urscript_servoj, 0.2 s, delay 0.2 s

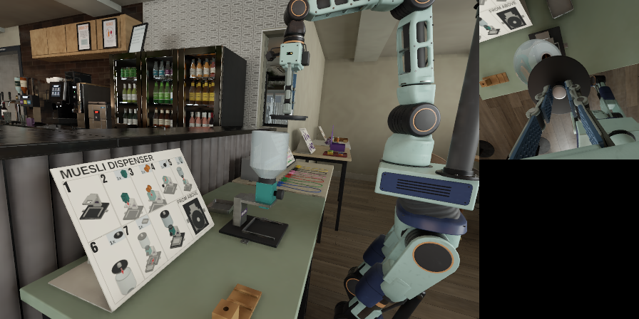R joints -33 5 0 100 0 76 23, 372 224 426, -1 0 -100, 18 -98 0, 26. Torso joints 392. Base. Camera 82 965 383, 52 -83 -17, -84 -54 5
servoj([-0.5692, 0.0860, 0.0076, 1.7455, 0.0038, 1.3217, 0.3971])
rq_move(207)
set_torso([0.392])
set_base([0.000, 0.000, 0.0000])

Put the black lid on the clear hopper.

servoj([-0.6413, 0.2503, -0.0455, 1.6012, 0.0209, 1.2930, 0.4363])
rq_move(237)
